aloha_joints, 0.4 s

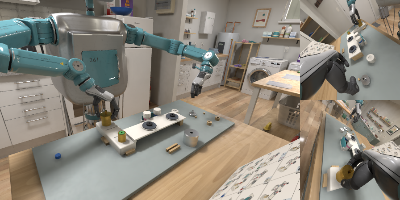R joints 88 53 -115 139 29 -52 64, 335 -115 94, 1 1 -100, 72 69 1, 44, tips 14 17 124, 24 76 125, 6 75 125. L joints 72 55 -73 72 115 -70 -72, 511 316 122, 0 -2 -100, -18 98 -2, 23, tips 16 -20 107, 17 -73 107, 6 -44 74. Torso joints 372. Base. Camera 898 -439 436, -63 67 -39, 71 70 5
[1.261, 0.960, -1.271, 1.253, 2.002, -1.226, -1.265, 0.24, 0.016, -0.020, 0.107, 0.017, -0.073, 0.107, 0.006, -0.044, 0.074, 1.536, 0.918, -2.005, 2.432, 0.511, -0.911, 1.110, 0.45, 0.014, 0.017, 0.124, 0.024, 0.076, 0.125, 0.006, 0.075, 0.125, 0.372, 0.000, 0.000, 0.000]

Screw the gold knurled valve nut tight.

[1.264, 0.961, -1.270, 1.254, 2.002, -1.228, -1.263, 0.25, 0.016, -0.020, 0.107, 0.017, -0.074, 0.107, 0.006, -0.044, 0.074, 1.308, 0.631, -1.822, 2.470, 0.425, -1.753, 1.906, 0.30, 0.016, 0.028, 0.122, 0.023, 0.071, 0.124, 0.006, 0.071, 0.124, 0.371, 0.000, 0.000, 0.000]
